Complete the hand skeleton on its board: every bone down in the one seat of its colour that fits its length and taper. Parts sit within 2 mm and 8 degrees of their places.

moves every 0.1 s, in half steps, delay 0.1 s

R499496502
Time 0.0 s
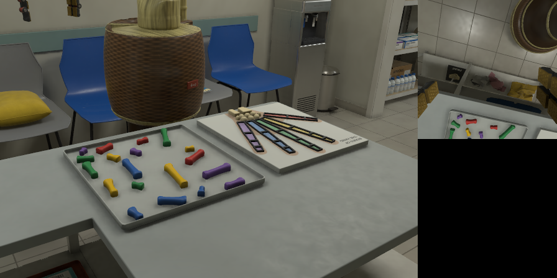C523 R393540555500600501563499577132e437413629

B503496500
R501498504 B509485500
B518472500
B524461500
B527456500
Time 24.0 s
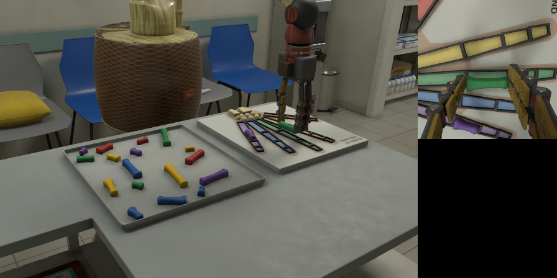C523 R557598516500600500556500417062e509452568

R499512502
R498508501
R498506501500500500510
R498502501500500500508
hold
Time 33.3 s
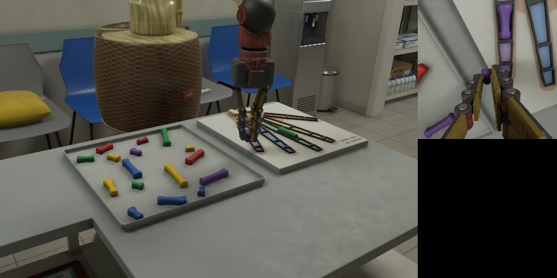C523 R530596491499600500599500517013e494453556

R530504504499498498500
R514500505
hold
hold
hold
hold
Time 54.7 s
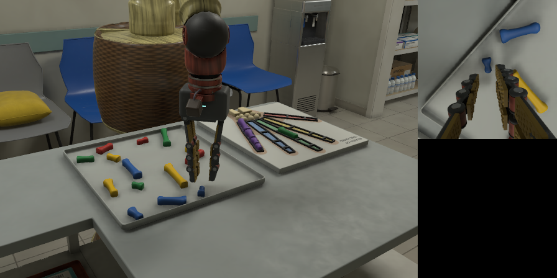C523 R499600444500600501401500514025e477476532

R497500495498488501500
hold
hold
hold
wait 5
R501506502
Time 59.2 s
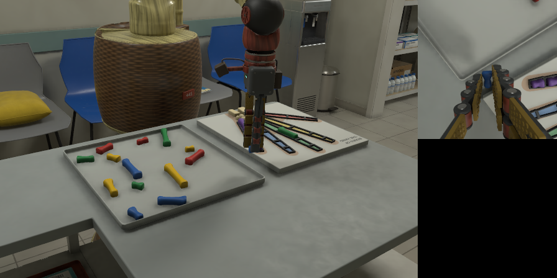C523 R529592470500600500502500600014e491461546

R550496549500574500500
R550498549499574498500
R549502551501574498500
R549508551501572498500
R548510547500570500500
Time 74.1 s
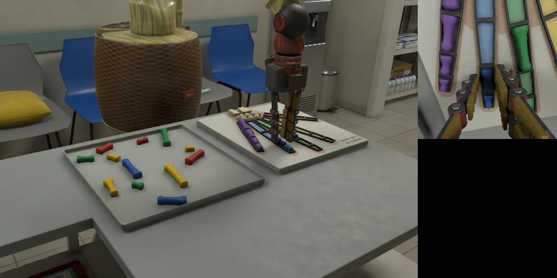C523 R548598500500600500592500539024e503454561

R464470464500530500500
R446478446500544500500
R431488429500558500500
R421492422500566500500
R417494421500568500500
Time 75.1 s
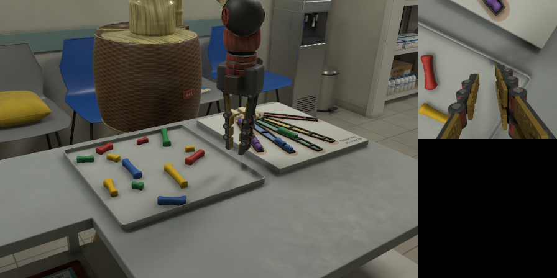C523 R514593466500600500582500443024e483461543

R419500420498568501500
R419504422498568501500
R422512424498568501500
R426518425498564501500
R435520435498556501500
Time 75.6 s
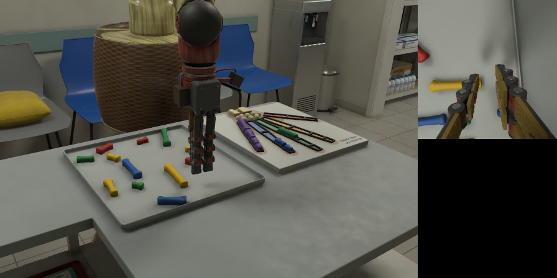C523 R493595444500600501532500405024e472474531

R447520450498546501500
R465514468498532501500
R479508483498518501500
R490500494498508501500
hold
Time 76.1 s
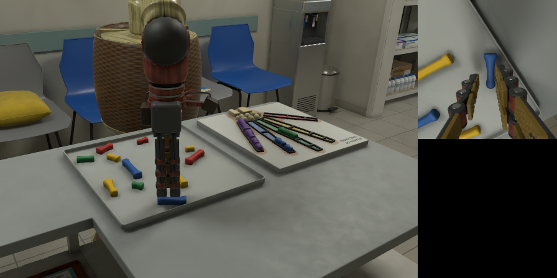C523 R482600434500600501501501400024e468483527

hold
hold
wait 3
R501496504
hold
hold
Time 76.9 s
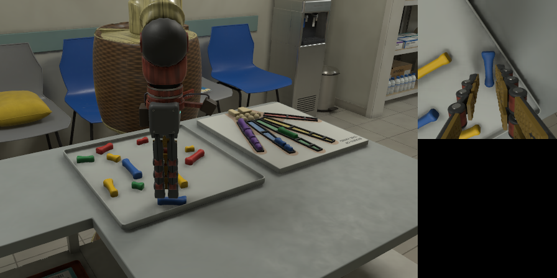C523 R482600433500600500501500400024e468483527

hold
R496506501
R496516499
R496518501
R499512502
R499504504
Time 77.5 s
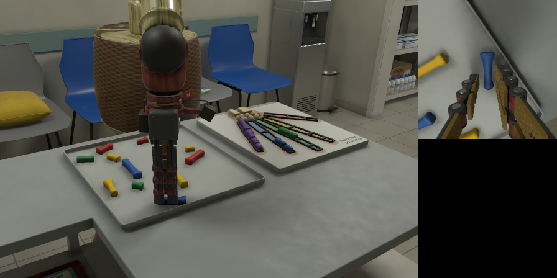C523 R482604433500600500501500400024e468486526

hold
hold
R499494502500502500476
hold
hold
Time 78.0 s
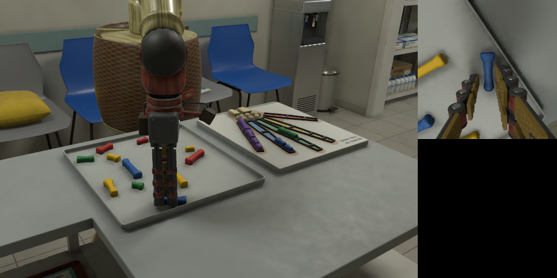C523 R482604433500600500500500400024e468486526

hold
R501496504
hold
hold
hold
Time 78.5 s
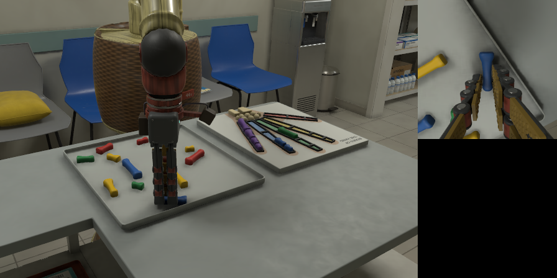C523 R482604433500600500500500400015e468487526

hold
hold
hold
hold
R499478502
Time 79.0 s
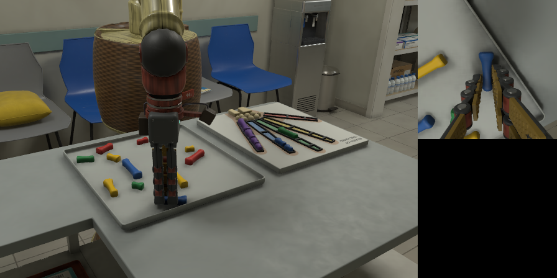C523 R482604433500600500500500400014e468487526

R499460504500498500500
R505446511498492501500
R515450525500486500500
R532458541500474500500
R547470558500460500500
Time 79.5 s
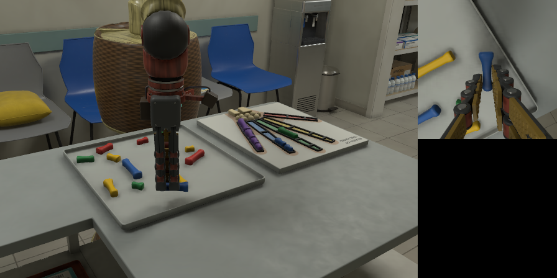C523 R484595436500600500508500400014e469476530

R558480571501448502500
R563488580502442501500
R566494586502440499500
R566496586502440499500
R566494586502440499500
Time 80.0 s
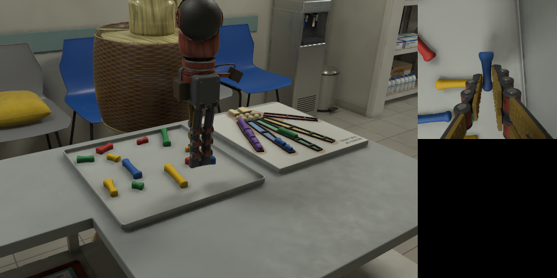C523 R500592455500600499554500416014e478462540

R566494586502438499500
R566496586500438500500
R566496586500440500500
R566496586502440499500
R566496586502440499500
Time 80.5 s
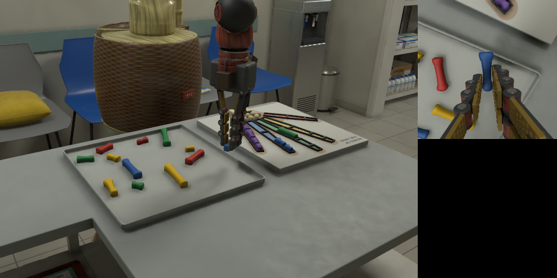C523 R518592477500600499591500458014e487453552

R566500586502440499500
R566502586500440500500
R566506584500440500500
R563512582502442499500
R556512570502450499500
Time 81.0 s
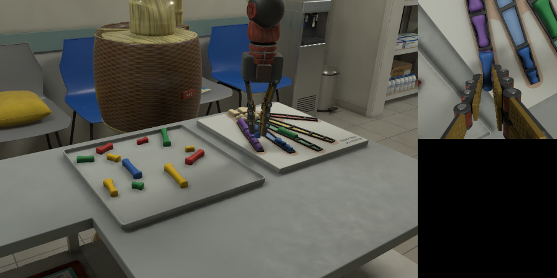C523 R536594499500600499599500512014e497449562

R544512557502460499500
R529510540502472499500
R517506524499482498500
R507500512499492498500
hold
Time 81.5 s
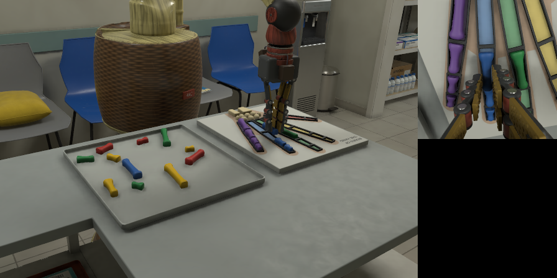C523 R545597510500600500592500540014e502450566

R498496501
hold
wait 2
R498496501
hold
hold
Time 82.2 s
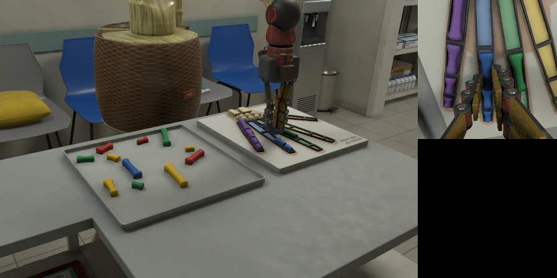C523 R545597510500600500592500540014e502450566

hold
R496506501
R496514501
R496518501
R498512501
R498508501
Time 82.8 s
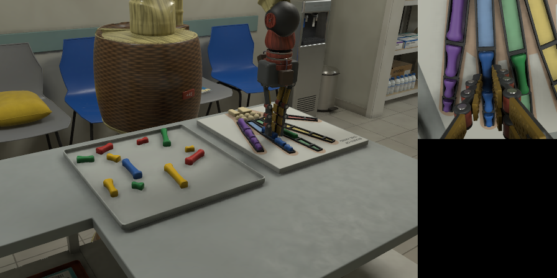C523 R545600509500600500592500540014e502452564

R499504502500500500510
R499502502500500500508
hold
hold
hold
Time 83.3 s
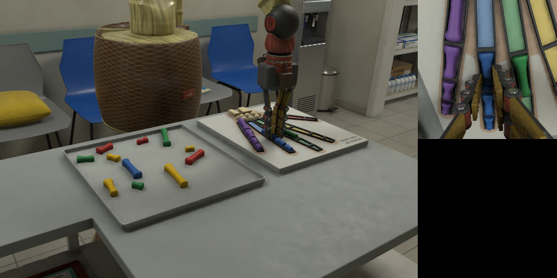C523 R545601509500600500592500540022e503453564

hold
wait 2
R498484501
R496470501500500500503
R488462495500500500503
R475464490500498500503
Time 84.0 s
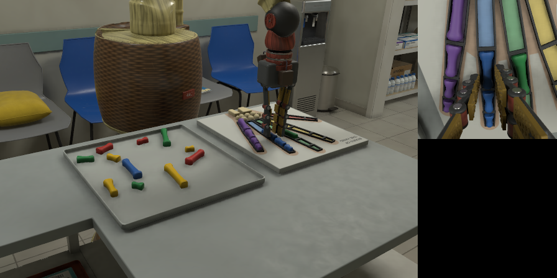C523 R544598509500600500592500540022e501450565

R453470477500498500503
R431478465500498500503
R411488453500496500500
R399492448500496500500
R395494447500496500500
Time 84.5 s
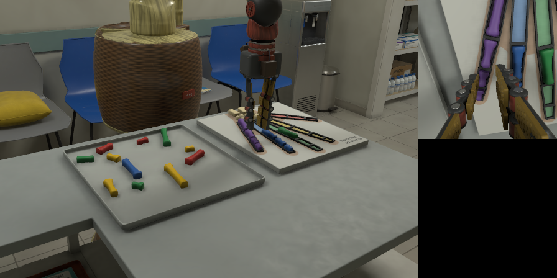C523 R528593501501600500591499542025e490446561

R395496449499494502500
R397496449499494502500
R397496449499496502500
R397496449499496502500
R395498449499494502500
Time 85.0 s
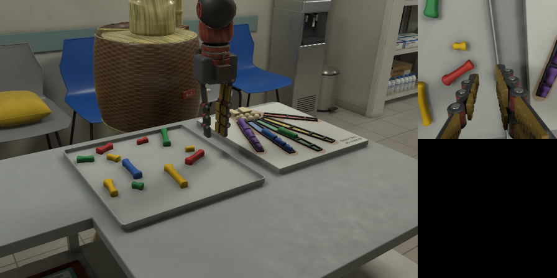C523 R500592487501600501589499546025e475447554

R395502449499494502500
R395508449
R399512448498496501500
R402518452498494501500
R414520459
